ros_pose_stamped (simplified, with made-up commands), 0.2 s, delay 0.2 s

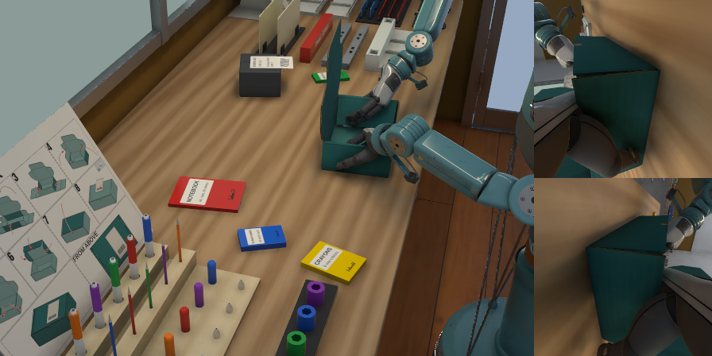R 517 -129 30, 75 -4 -66, 5 100 0, 59, tips 16 11 124, 21 88 125, 4 82 125. L 530 95 24, 74 -3 -67, 4 100 0, 4, tips 15 -32 124, 19 -50 125, 5 -51 125. Base. Camera 471 1474 879, 14 -82 -55, -99 -17 1
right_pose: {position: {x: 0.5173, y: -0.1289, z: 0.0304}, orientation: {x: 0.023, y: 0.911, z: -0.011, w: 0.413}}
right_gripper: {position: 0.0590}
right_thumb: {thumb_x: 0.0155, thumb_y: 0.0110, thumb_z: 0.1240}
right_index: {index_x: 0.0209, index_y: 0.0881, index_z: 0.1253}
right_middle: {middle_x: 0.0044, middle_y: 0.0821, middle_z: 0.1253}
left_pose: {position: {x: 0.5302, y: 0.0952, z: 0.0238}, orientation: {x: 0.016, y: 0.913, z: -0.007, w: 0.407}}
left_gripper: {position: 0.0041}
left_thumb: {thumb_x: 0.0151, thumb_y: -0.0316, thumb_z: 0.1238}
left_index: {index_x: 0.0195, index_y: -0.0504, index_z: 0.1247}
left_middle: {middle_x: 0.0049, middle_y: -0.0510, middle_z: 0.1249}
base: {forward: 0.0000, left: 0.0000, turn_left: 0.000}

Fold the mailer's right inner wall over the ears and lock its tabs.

right_pose: {position: {x: 0.5185, y: -0.1276, z: 0.0197}, orientation: {x: 0.024, y: 0.936, z: -0.009, w: 0.350}}
right_gripper: {position: 0.0585}
right_thumb: {thumb_x: 0.0156, thumb_y: 0.0107, thumb_z: 0.1239}
right_index: {index_x: 0.0218, index_y: 0.0870, index_z: 0.1262}
right_middle: {middle_x: 0.0044, middle_y: 0.0819, middle_z: 0.1252}
left_pose: {position: {x: 0.5308, y: 0.0969, z: 0.0126}, orientation: {x: 0.021, y: 0.907, z: -0.010, w: 0.422}}
left_gripper: {position: 0.0000}
left_thumb: {thumb_x: 0.0175, thumb_y: -0.0511, thumb_z: 0.1170}
left_index: {index_x: 0.0200, index_y: -0.0395, index_z: 0.1193}
left_middle: {middle_x: 0.0050, middle_y: -0.0449, middle_z: 0.1218}
